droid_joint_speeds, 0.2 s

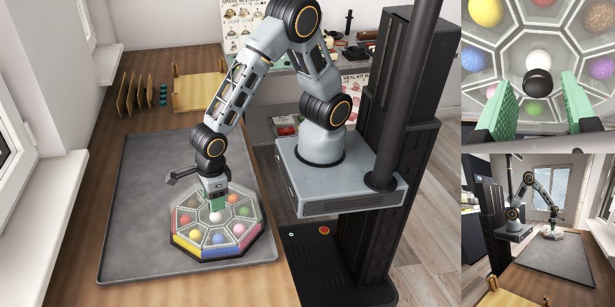R joints -27 21 119 0 40 12, 410 179 95, 1 0 -100, 26 -97 0, 46. Torso joints 434. Base. Camera 419 869 753, -7 -80 -59, -99 12 -5

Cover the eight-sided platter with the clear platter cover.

[0.10, -0.35, -0.09, 0.00, 0.43, -0.09, 0.32, 0.000, 0.000, 0.000, 0.00]
